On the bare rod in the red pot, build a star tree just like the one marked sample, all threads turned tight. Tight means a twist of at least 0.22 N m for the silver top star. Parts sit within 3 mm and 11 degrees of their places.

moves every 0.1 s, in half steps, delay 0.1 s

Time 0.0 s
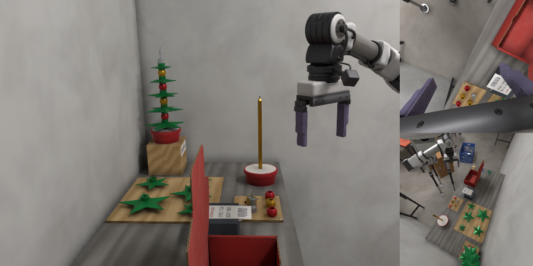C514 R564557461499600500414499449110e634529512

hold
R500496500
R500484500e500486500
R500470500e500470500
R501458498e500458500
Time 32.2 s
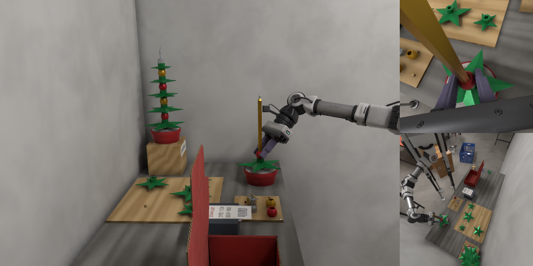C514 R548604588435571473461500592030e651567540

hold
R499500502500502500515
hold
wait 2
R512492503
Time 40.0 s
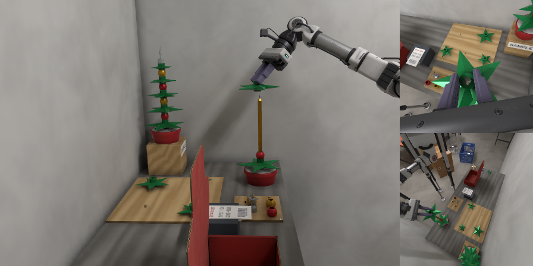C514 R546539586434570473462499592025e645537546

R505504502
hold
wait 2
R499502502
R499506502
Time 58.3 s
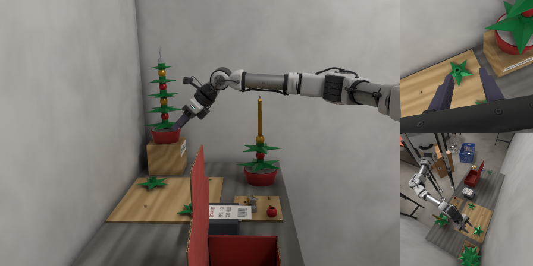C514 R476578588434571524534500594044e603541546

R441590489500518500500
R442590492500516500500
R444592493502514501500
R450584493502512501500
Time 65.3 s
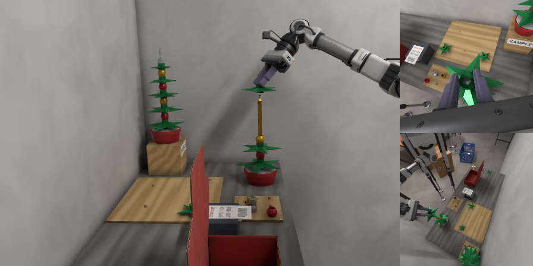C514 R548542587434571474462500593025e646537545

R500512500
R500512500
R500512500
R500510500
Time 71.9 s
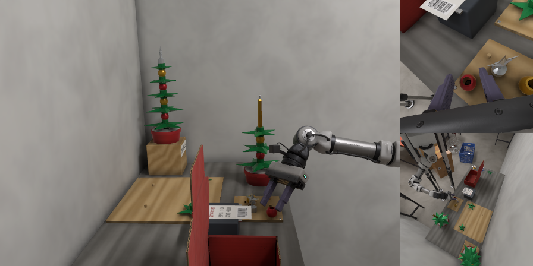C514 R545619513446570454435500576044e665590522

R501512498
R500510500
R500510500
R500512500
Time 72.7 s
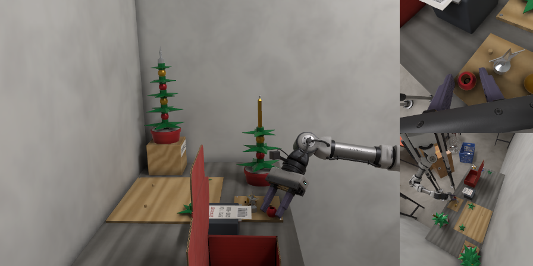C514 R545624513446570454435500576044e665592521

R500500500500500500476
hold
hold
hold
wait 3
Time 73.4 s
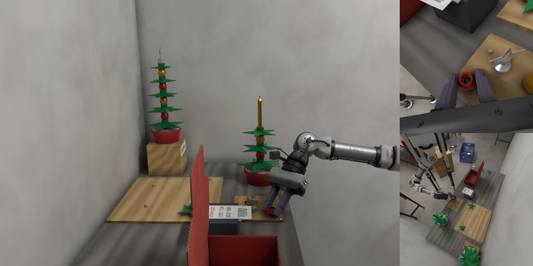C514 R545624513446570454435500576029e665592521

hold
R502476501
R505450504e500486511
R513428519500502500500e506476516
R521416536500504500500e512464518
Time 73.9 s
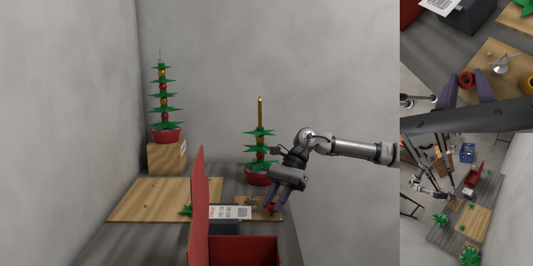C514 R545618513446571454435500576029e665590522

R523410552500506500500e513456521
R518412563500506500500e505454524
R510416570500508500500
R503416571500510500500
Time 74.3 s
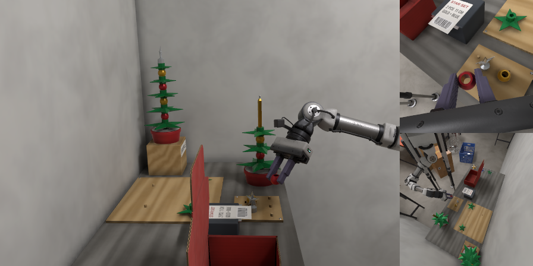C514 R550600523444571456438500579029e667582526

R498416574500512500500
R495416575500512500500
R493418574500512500500
R492418576499512502500
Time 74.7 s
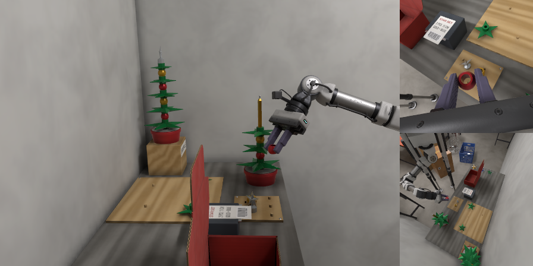C514 R550582539441571461445500583029e665570533

R490420577499512502500
R490420577502512501500
R490422577502512501500
R491424579500510500500
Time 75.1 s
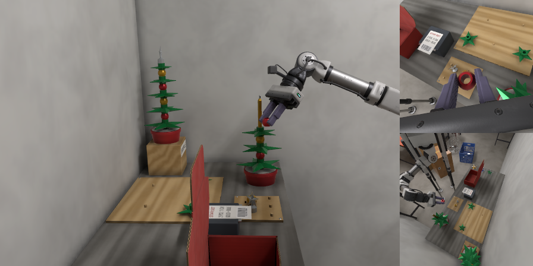C514 R548565555438570466452500588029e660559539

R493428584500510500500
R493434589502510501500
R498450587502508501500
R503468580500506500500
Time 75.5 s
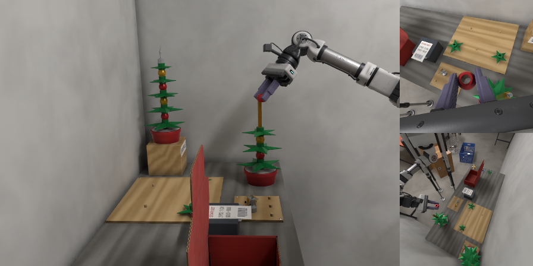C514 R546549573435570470458500591029e652547544

R504488563
R505502544
R504506521
hold
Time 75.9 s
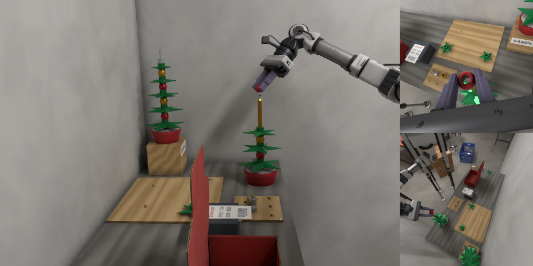C514 R547545587435570472461500592029e646541546

hold
hold
R502504501
R502506501
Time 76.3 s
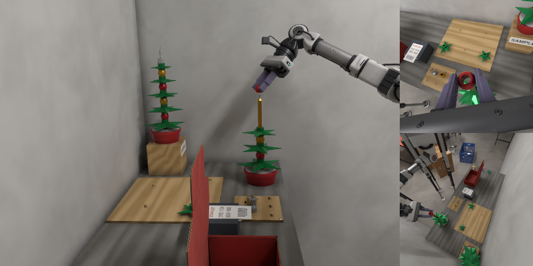C514 R547546587435570472461500592029e645541546

R502508501
R500510500
R500510500
R500510500
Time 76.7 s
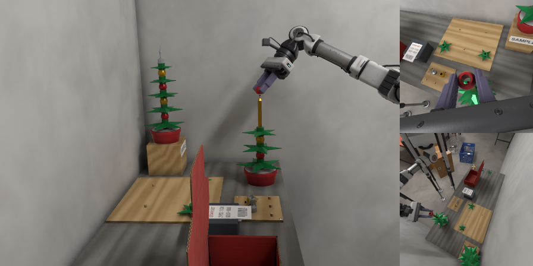C514 R548547588435570472461500592029e646542546

R500510500
R500512500
R500512500
R500510500
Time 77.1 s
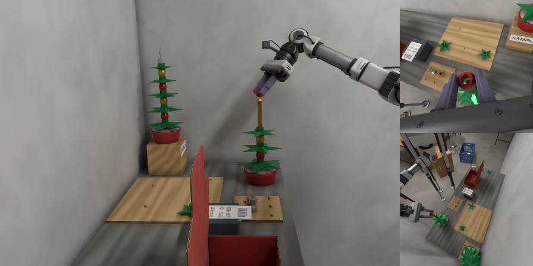C514 R548550588435570472461500592029e646544546

R500510500
R500510500
R500510500
R500510500
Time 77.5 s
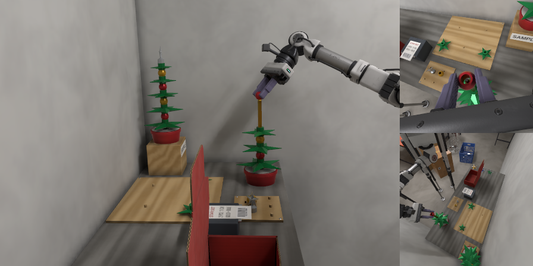C514 R548552588435570472461500592029e647545545

R500512500
R500510500
R502506501
hold
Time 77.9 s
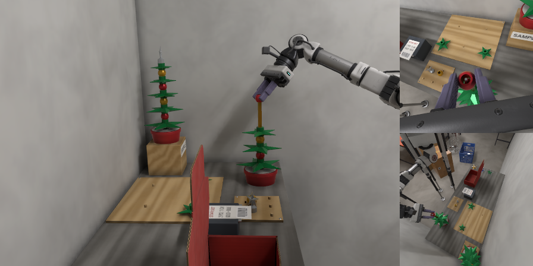C514 R548554587435570472461500592029e647546545

R500500500
hold
R500504500
R502520501
R502540501
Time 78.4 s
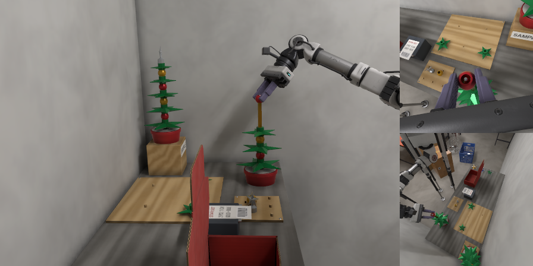C514 R548555588435571472461500592029e647547545

R502562501
R502574501
R500570500
R500554500
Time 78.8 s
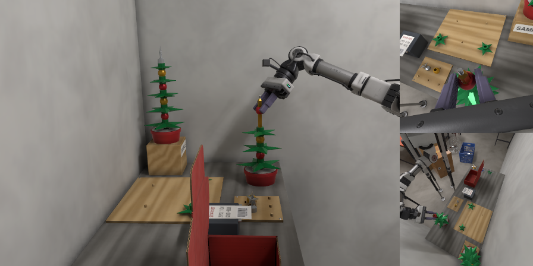C514 R548566588435570472461500592029e649553544

R500538500
R502524501
R502512501
hold
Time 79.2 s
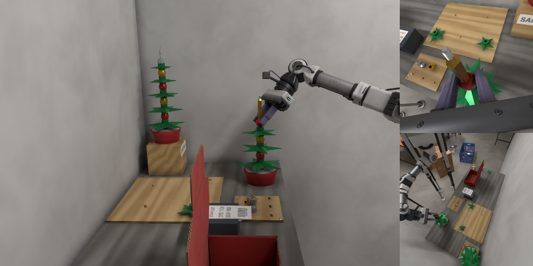C514 R548575588435570472461500592029e649558543

hold
R500500500500502500515
hold
hold
hold
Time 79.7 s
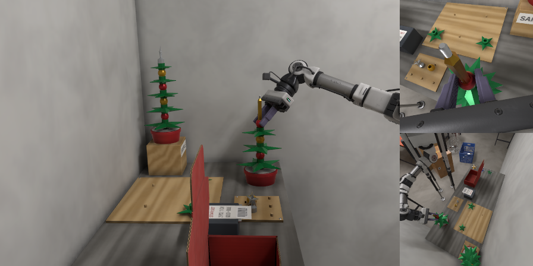C514 R548576588434570473461500592029e650559543

hold
hold
R504500502
R518492508
R540480514500498500500
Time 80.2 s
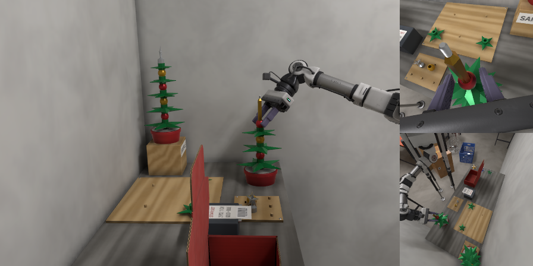C514 R548576588435570473461500592044e650559543

R562468508501492498500
R574460496502488496500
R562464469502484496500
R538476440502482496500
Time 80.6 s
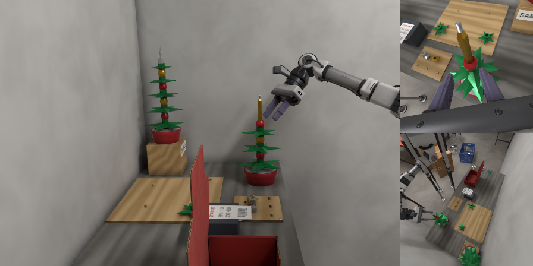C514 R560570589437571470457500590044e655555542

R505490415502478495500
R481498401502474495500
R462508400502472495500
R449514405502470495500
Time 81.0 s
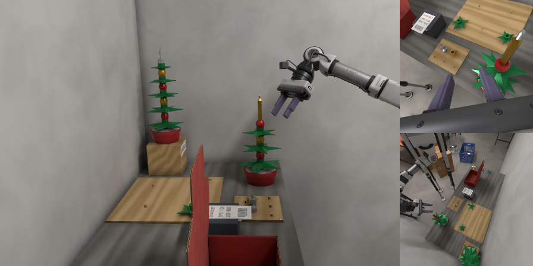C514 R563566573444574463444499583044e660556540

R439520411504470495500
R433522420504468495500
R428526426505468494500
R425532433505468494500
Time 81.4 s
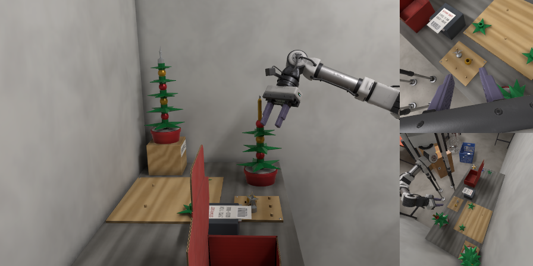C514 R550570554456577454427500568044e652557543

R421538442506470496500
R419542451505470498500
R418544454505470498500
R418548459506470496500
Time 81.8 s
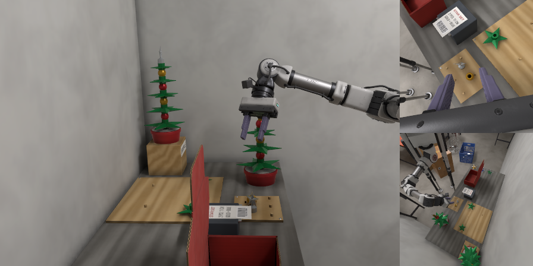C514 R534578541471581449413500550044e635556546

R415552464508470497500
R417556469507472499500
R419558470506474501500
R420562473507474499500
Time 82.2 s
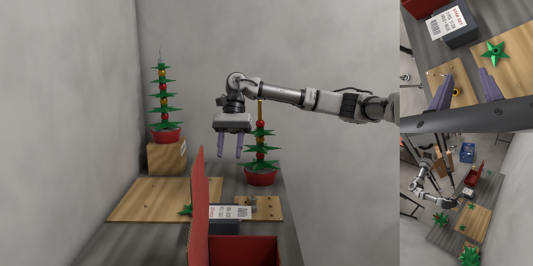C514 R516589533484584447404501529044e613557546

R421566476507476499500
R425568477506478501500
R435566479504482502500
R444560484504488500500
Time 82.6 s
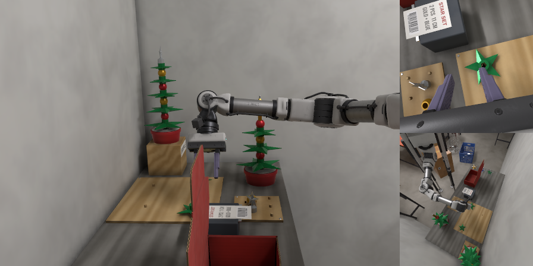C514 R500603528495586449401501511044e592558541

R461548489502494501500
R476534494502498501500
R490518498
hold
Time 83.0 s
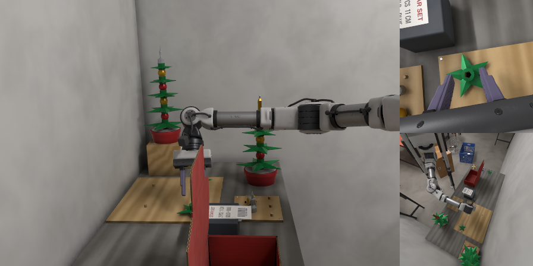C514 R491613525498587450400501505044e581561535

hold
hold
R500500500
R501504498
R502508495499500502500
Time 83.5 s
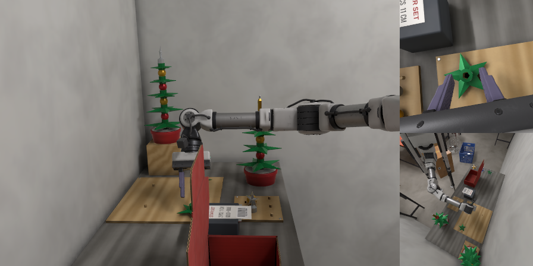C514 R490614525498587450400500505044e581561535

R502508495
R502508495
R501510494
R501512494
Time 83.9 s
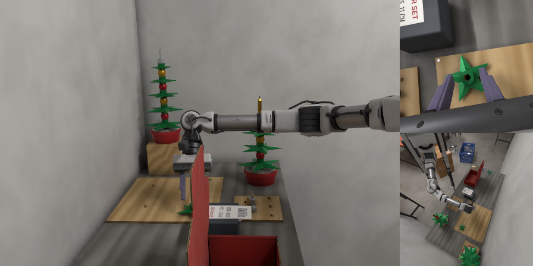C514 R491616524497587450400500505044e582562535

R502510496
R501510498
R500510500
R500512500
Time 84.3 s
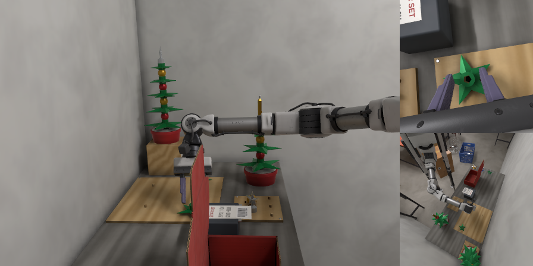C514 R491618523497587450400500505044e582563535

R500512500
R500510500
R499508502
hold
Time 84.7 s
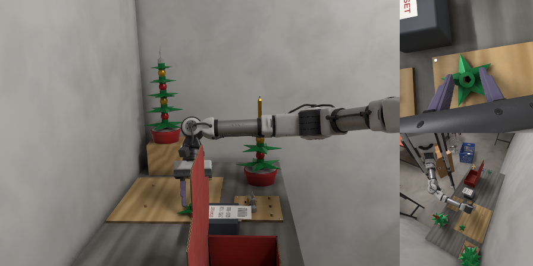C514 R491620523497587450400500505044e582564535

R500502500
R500500500500500500472
hold
hold
hold
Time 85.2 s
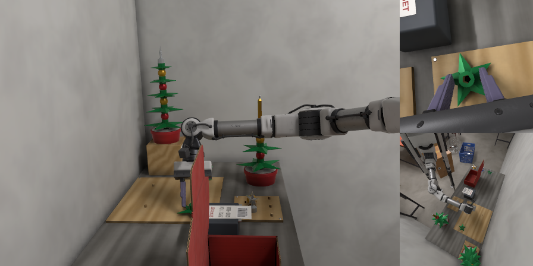C514 R491621523497587450400500505044e582565534

hold
hold
hold
hold
R502476501
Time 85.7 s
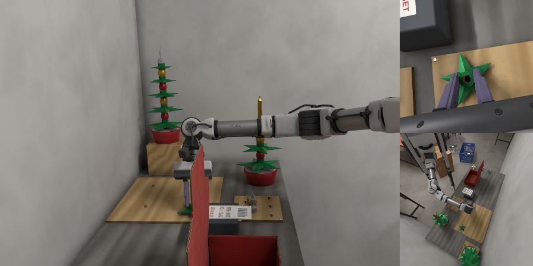C514 R491621523497587450400500505025e582565534

R505452504
R519428522500506500500
R531420538500514500500
R541416551500520500500
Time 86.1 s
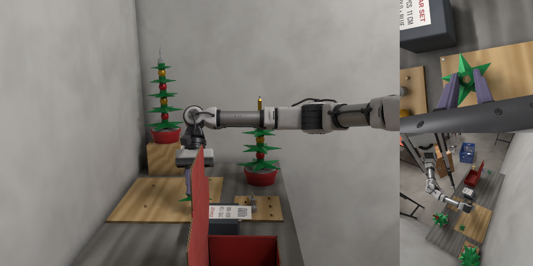C514 R493612525496587450400500507025e584561537

R545418555500524500500
R547418556498528499500
R547418556498532499500
R545418555501534498500
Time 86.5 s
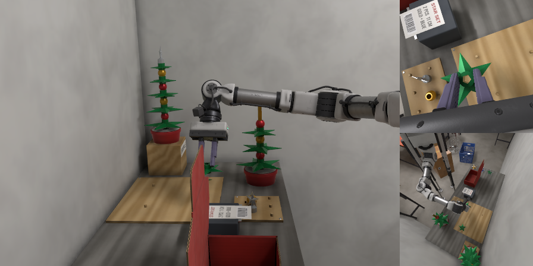C514 R503592538486587452404499527025e597554543

R544416553500534500500
R545416551500536500500
R544416553498538499500
R546416554498538499500
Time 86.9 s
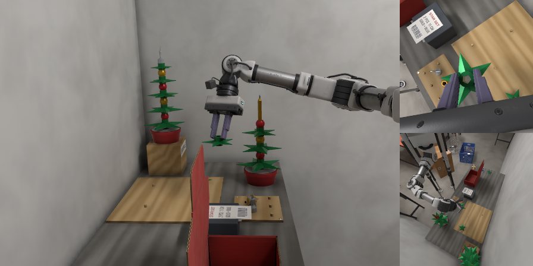C514 R513574549474587458414499552025e611546547

R548418554500536500500
R550420555500536500500
R552424556500536500500
R556430560500536500500
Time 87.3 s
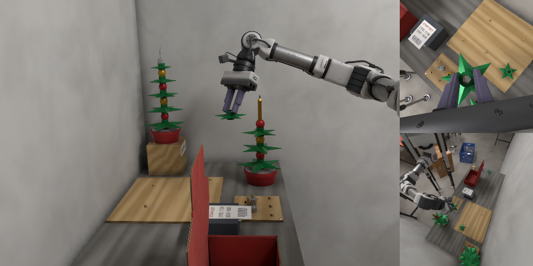C514 R523557561463587466431500573025e622538548

R561436565500534500500
R566444569500530500500
R568458572500528500500
R565476571500524500500
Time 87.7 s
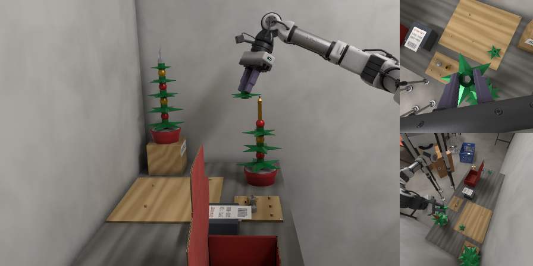C514 R536544575456586475451500587025e633530547

R559492564500518500500
R545504546501510498500
R528508530
R513506515
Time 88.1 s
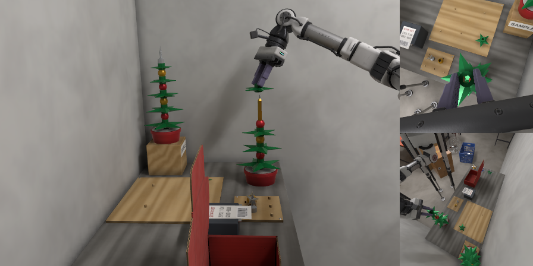C514 R548542587454587481461500592025e639529546

hold
R500500500500500500500
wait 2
R498504499
R498506499
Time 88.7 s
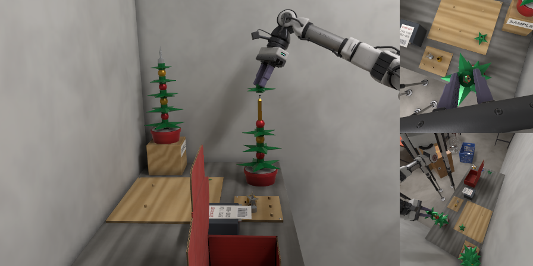C514 R549543588454587481461500592025e639529546

R498510499
R500510500
R499512502
R499512502
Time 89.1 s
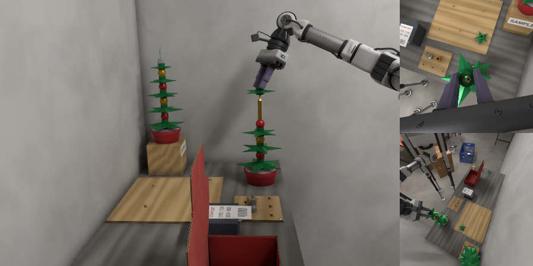C514 R548545588454587481461500592025e640530546

R500512500
R500510500
R500510500
R500512500
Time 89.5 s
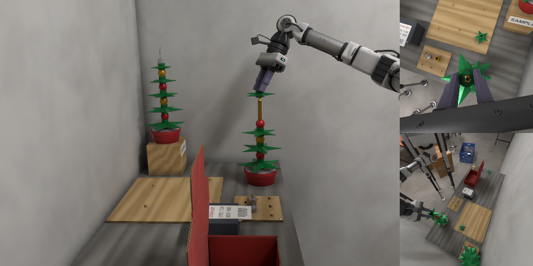C514 R548547588454587481461500592025e640531546

R500512500
R500512500
R501512498
R500512500
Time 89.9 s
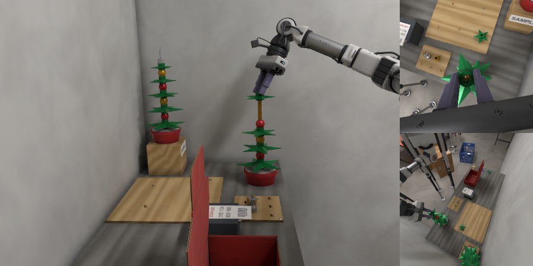C514 R548549588454587481461500592025e641533546

R500508500
hold
hold
hold
R500516500
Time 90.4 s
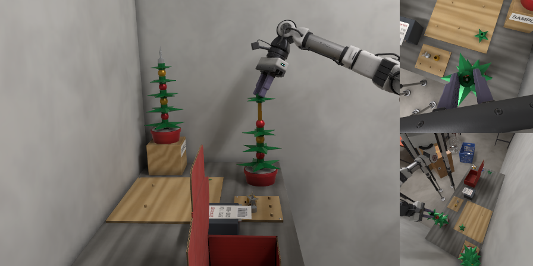C514 R548551588454587481461500592025e641534546

R500532500
R500548500
R498554499
R498550499
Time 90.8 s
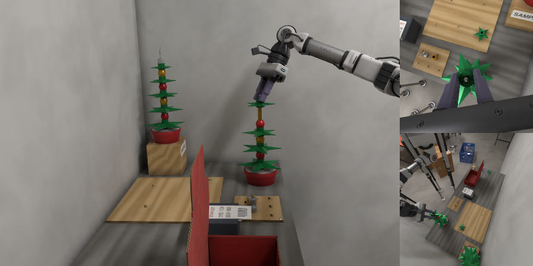C514 R548557588454587481461500592025e643537546

R498538499
R498526499
R498520499
R498512499
